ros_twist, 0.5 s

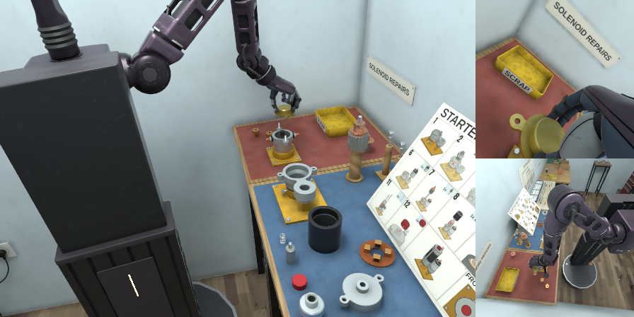R 166 -537 142, -1 0 -100, -21 -98 0, 38, tips 13 14 104, 20 64 106, 5 64 105, -9 35 47, -18 35 43. Base. Camera -776 -179 645, 81 -16 -56, -27 -96 -11

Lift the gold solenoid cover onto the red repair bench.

twist: {linear: {x: 0.115, y: -0.067, z: -0.201}, angular: {x: 0.01, y: 0.01, z: 0.14}}
gripper: {position: 0.023}
thumb: {thumb_x: 0.000, thumb_y: 0.000, thumb_z: 0.000}
index: {index_x: 0.000, index_y: 0.000, index_z: 0.000}
middle: {middle_x: 0.000, middle_y: 0.000, middle_z: 0.000}
ring: {ring_x: 0.000, ring_y: 0.000, ring_z: 0.000}
little: {little_x: 0.000, little_y: 0.000, little_z: 0.000}
cmd_vel: {linear: {x: 0.000, y: 0.000}, angular: {z: 0.000}}
